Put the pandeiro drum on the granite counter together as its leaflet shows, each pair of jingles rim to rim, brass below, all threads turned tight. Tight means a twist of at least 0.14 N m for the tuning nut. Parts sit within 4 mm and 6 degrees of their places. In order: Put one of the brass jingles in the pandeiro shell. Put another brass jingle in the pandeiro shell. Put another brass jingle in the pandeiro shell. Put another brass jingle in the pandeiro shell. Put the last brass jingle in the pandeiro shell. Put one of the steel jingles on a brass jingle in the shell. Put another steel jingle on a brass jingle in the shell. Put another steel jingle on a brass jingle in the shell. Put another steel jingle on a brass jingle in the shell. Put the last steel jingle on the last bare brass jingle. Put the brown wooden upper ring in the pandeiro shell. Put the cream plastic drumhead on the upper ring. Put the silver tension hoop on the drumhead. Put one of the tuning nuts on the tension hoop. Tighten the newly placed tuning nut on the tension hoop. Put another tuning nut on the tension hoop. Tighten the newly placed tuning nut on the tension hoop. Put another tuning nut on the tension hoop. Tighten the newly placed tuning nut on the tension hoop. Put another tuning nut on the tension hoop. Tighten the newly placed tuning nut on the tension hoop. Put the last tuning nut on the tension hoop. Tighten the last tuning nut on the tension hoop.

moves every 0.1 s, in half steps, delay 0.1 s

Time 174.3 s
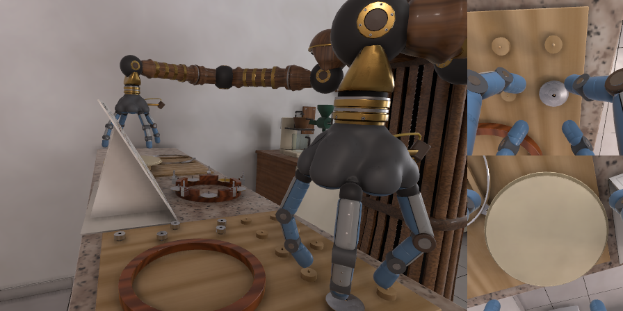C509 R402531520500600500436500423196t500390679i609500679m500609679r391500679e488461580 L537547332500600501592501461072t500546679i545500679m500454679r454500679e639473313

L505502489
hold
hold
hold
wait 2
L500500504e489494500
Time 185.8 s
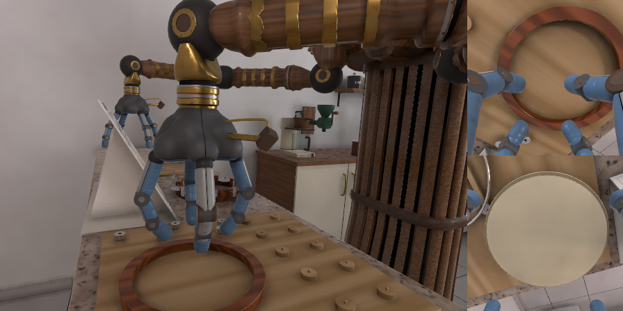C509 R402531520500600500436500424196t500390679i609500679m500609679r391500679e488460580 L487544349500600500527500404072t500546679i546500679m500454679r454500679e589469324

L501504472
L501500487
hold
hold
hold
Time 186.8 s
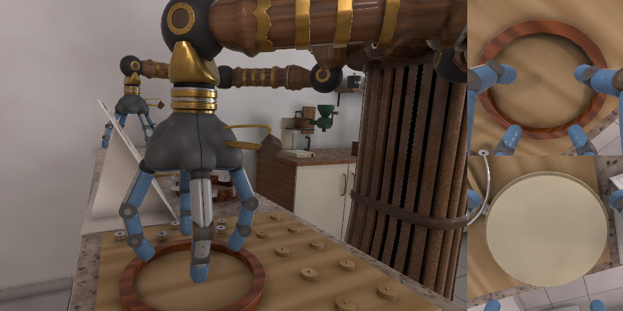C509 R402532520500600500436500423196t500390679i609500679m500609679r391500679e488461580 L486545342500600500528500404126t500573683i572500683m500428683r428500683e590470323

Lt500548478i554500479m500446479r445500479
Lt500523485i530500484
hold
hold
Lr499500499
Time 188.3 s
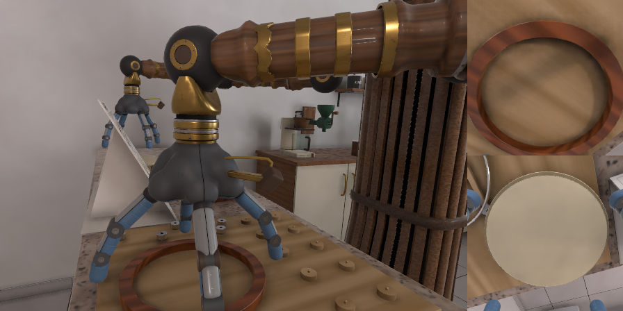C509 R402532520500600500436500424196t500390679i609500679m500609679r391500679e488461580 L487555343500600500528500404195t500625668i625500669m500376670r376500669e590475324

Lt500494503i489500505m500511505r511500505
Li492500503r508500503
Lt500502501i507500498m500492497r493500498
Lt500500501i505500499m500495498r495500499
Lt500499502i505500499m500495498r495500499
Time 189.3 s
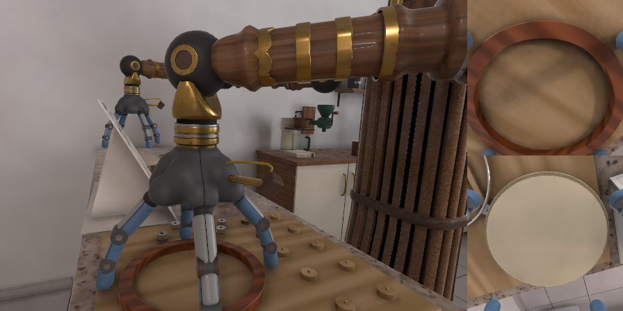C509 R402532520500600500436500424196t500390679i609500679m500609679r391500679e488461580 L487556343500600500528500404195t500615676i617500674m500383674r383500674e591475324

Lt500497502i497500503r503500503
Lt500497502i496500503m500504503r504500503
Lt500497501i495500503m500504502r505500503
Lt500497501i492500502m500505502r508500502
Lt500497501i492500501m500502501r508500501
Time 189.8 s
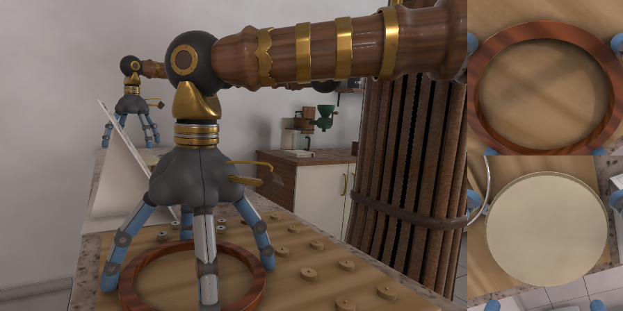C509 R402532520500600500436500424196t500390679i609500679m500609679r391500679e488461580 L487556343500600500528500404195t500611678i612500678m500388678r388500678e591475324

Lt500497500i499500500r501500500
Lt500500499i496500502m500503501r504500502
Lt500496501i489500504m500511503r511500504
Lt500492503i481500506m500518505r519500506
Lt500490503i480500505m500518505r520500505
L503492499t500490503m500516505
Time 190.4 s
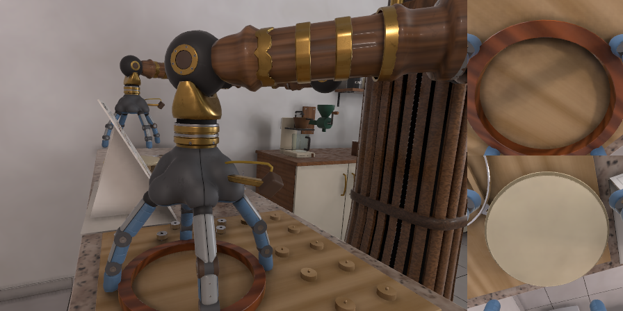C509 R402531520500600500436500424196t500390679i609500679m500609679r391500679e488461580 L487556343500600500528500404195t500609679i609500679m500391679r391500679e591475324

L504482502i481499505
L504464506500502500500
L505452513500504500500
L510456542500506500500
L517468571500508500500e492484503
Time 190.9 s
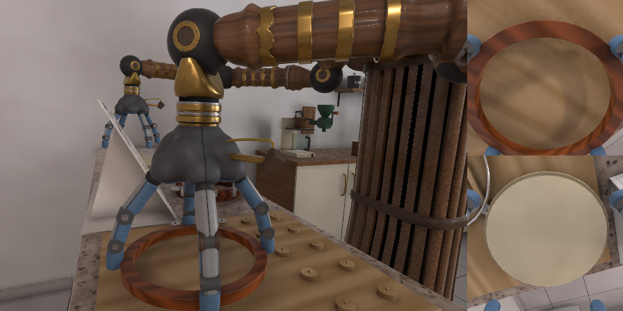C509 R402531520500600500436500424196t500390679i609500679m500609679r391500679e488461580 L488548345499600500526500403195t500609679i609500679m500391679r392500679e591472323

L523476588501508498500e484484506
L524480595501508498500
L522486599501508498500
L522484599502508501500
L520486600502508501500e466498518
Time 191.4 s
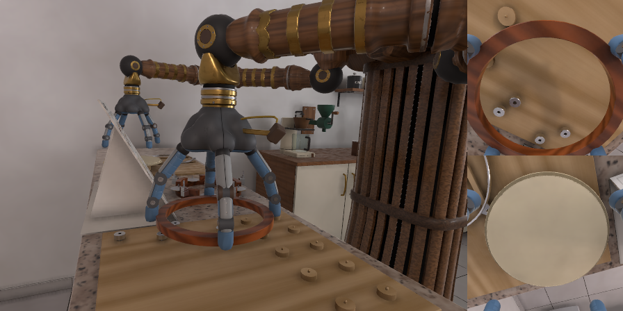C509 R402532520500600500436500424196t500390679i609500679m500609679r391500679e488461580 L493542371500600499518499402195t500609679i609500679m500391679r392500679e588469324

L518488599501508498500e457492523
L513490601501510498500e450498529
L506492601503510499500e446502533
L502492601503508499500
L500494600502508501500
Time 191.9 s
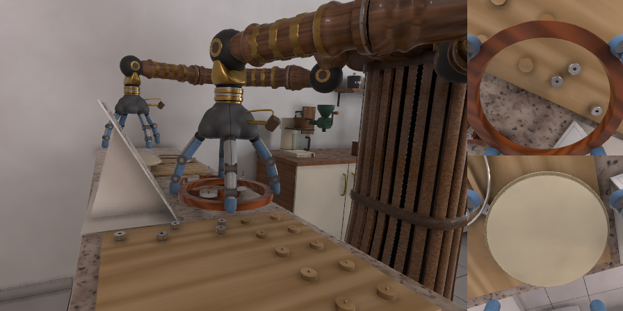C509 R402532520500600500436500424196t500390679i609500679m500609679r391500679e488461580 L496540399500600499510499401195t500609679i609500679m500391679r392500679e578467330

L496496601502508501500e437506549
L492498599501508498500e436500553
L487500599500508500500e432504562
L485502600502508501500e435506565
L483502595502508501500
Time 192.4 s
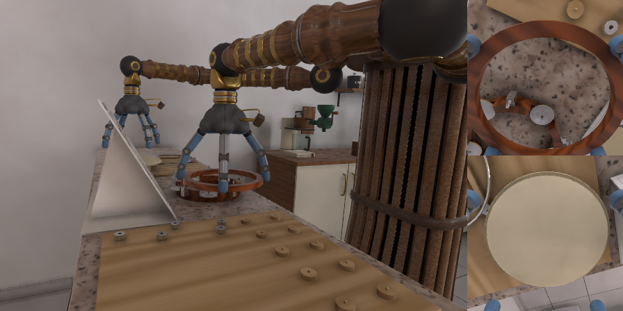C509 R402532520500600500436500424196t500390679i609500679m500609679r391500679e488461580 L493540427500600499503499400195t500609679i609500679m500391679r392500679e560468344

L485502589502508501500
L488502578502508501500
L491500561501508503500e467504547
L493500541501506503500e477500533
L498500525502504501500e483500525
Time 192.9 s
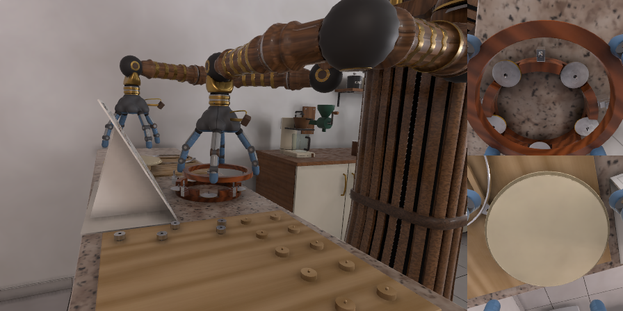C509 R401531520500600500436500424196t500390679i609500679m500609679r391500679e488460580 L489541449500600499495499400195t500609679i609500679m500391679r392500679e547469361

L501500513e493506510
L501496503
hold
hold
L493498510500502500500
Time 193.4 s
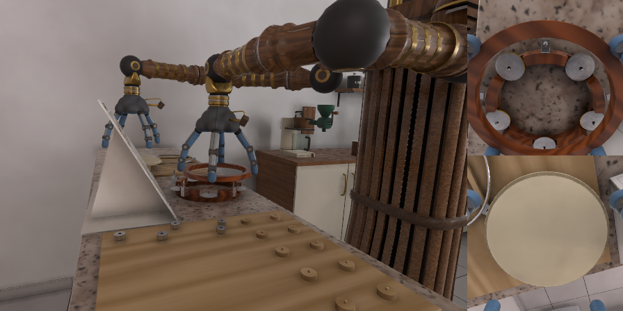C509 R402532520500600500436500423196t500390679i609500679m500609679r391500679e488460580 L488541451500600500494500400195t500609679i609500679m500391679r392500679e545469363

L482498521
L478500525
L478500525
L484502521
L489506515
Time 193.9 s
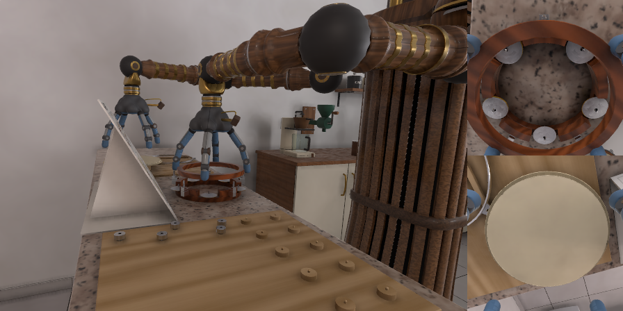C509 R401532520500600500436500424196t500390679i609500679m500609679r391500679e488461580 L483541458501600500493500400195t500609679i609500679m500391679r392500679e541469370

L495510507
L502514501
L503516499e498504504
L503516499
L503514499
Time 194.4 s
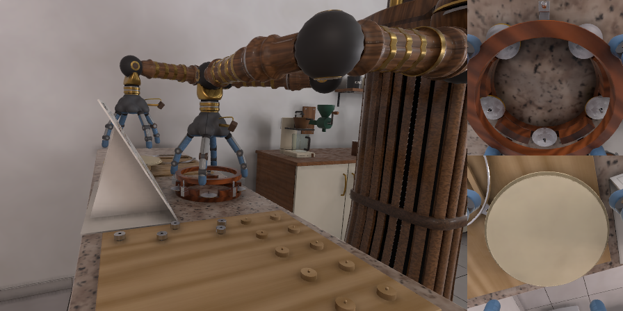C509 R402532520500600500436500423196t500390679i609500679m500609679r391500679e488460580 L481545459500600500493500400195t500609679i609500679m500391679r392500679e540471372

L503514499t500490503m500515504r519499505
L503510499
L503508499
L503506499
L503504499
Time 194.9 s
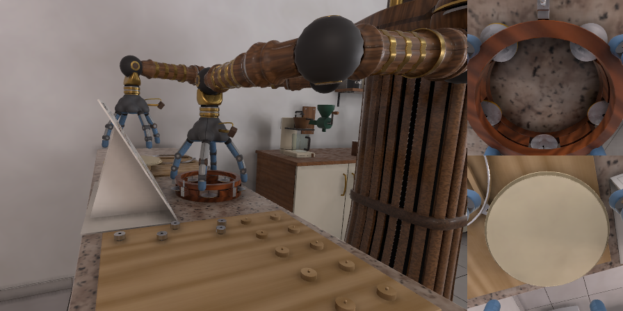C509 R402532520500600500436500424196t500390679i609500679m500609679r391500679e488460580 L481549459500600500493500400195t500608679i609500679m500391679r392500679e540473372

hold
hold
L503502497t500492502i486499504m500511503r514499504
Lt500498501i495500502m500504502r505500502
L503496499t500501500i501500500m500499500r499500500
L503492499t500502500i501500500m500499500
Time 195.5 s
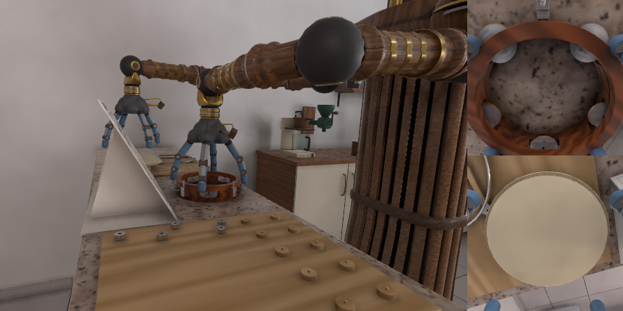C509 R402532520500600500436500424196t500390679i609500679m500609679r391500679e488460580 L481550459500600500493500400195t500609679i609500679m499390678r391500679e540474372

L503486499t500502500i502500500m500499500r499500500
L504480500t500502499i502500499m500498499r498500499
L506472496500496500500t500505497i505500497m500495497r495500497
L508466491500490500500t500511493i510500493m500490493r489500493
L516468474500480500500t500512492i511500492m500489492r488500492e512482477
